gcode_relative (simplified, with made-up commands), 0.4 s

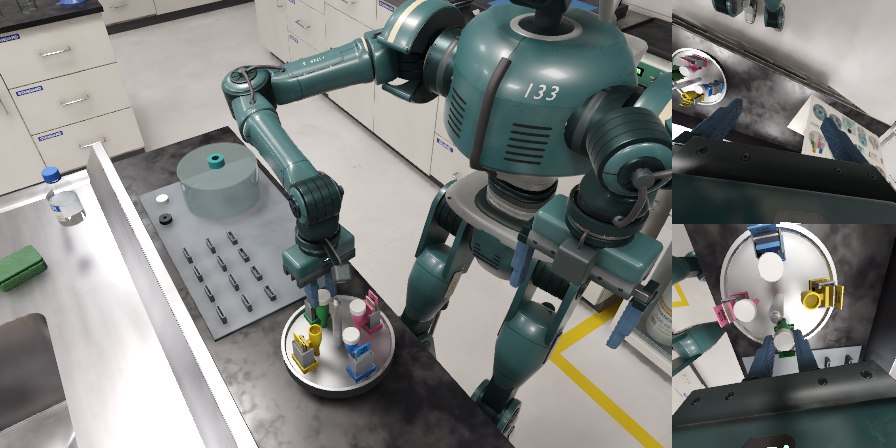R 413 -93 115, 1 0 -100, 100 -8 1, 27. L 334 249 325, 0 0 -100, 0 100 0, 110. Base. Camera 771 355 797, -49 -55 -67, -73 68 -3

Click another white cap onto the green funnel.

T1 G91 G1 X-0.7 Y-1.5 Z-7.5 A0.0 B0.0 C0.0 S1.0
